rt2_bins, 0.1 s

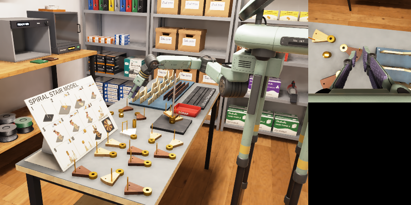R 812 12 91, 48 11 -87, 22 -98 0, 18. Base. Camera -26 1309 604, 44 -83 -34, -88 -48 4

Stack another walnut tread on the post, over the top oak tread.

0 133 129 119 128 128 128 217 128 128 128
